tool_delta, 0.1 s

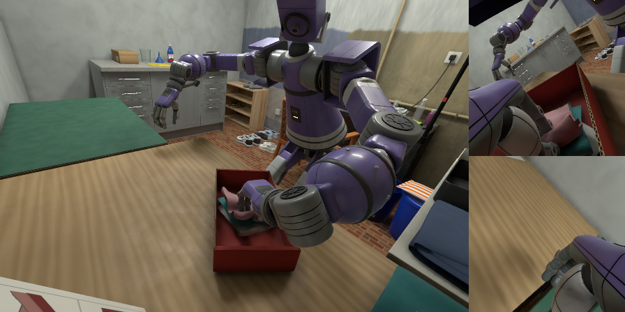R -245 315 855, 0 100 0, -45 0 -89, 47, tips 15 16 124, 21 77 126, 3 78 125, -13 78 122. L 80 359 400, -11 94 33, 29 35 -89, 8, tips 15 -34 124, 21 -54 127, 4 -60 126, -14 -60 124. Base. Camera 406, 4 46 89, 100 -8 0

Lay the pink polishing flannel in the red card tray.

R500500500500500500499t501500500i500500500m500500500r501501500 L500501499500500500547t500524500i500471498m501479499r501481499 B500500500
